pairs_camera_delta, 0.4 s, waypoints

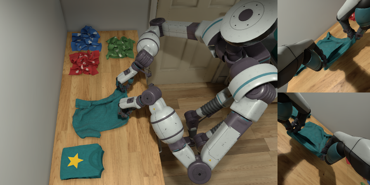R -92 -21 1412, -10 62 78, -94 19 -27, 0, tips 21 46 153, 29 63 155, 7 61 154. L -72 120 1306, -11 62 78, 99 13 3, 0, tips 22 -50 153, 32 -63 154, 4 -59 153. Base. Camera 2019, 5 -61 -79

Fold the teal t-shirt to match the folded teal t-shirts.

R: position x=+27 y=+13 z=+26 rotation rx=+0.2 ry=+0.9 rz=-0.7 grip=+1 thumb thumb_x=+5 thumb_y=+35 thumb_z=-16 index index_x=-1 index_y=-24 index_z=-11 middle middle_x=+0 middle_y=-11 middle_z=-6 | L: position x=+26 y=+13 z=+26 rotation rx=+0.2 ry=+1.0 rz=-0.8 grip=+1 thumb thumb_x=+4 thumb_y=-32 thumb_z=-16 index index_x=-3 index_y=+22 index_z=-11 middle middle_x=+3 middle_y=+10 middle_z=-6
